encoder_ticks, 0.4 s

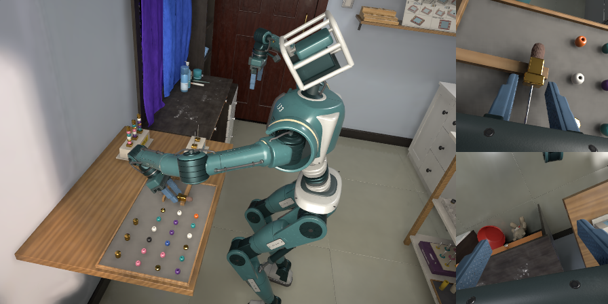R joints 123 72 -87 125 -60 112 -121, 302 -291 300, 0 0 -100, 0 100 0, 110. L joints 87 45 -110 72 119 -101 35, 407 298 33, -64 -13 -76, -19 98 0, 36. Torso joints 329. Base. Camera -13 1121 883, 23 -79 -57, -94 -34 10
3447,2869,1063,3467,1365,3319,669,110,3033,2555,794,2868,3402,902,2451,36,329,0,0,2048

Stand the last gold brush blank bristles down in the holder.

3447,2869,1063,3467,1365,3319,669,110,3028,2553,794,2865,3399,906,2449,14,329,0,0,2048
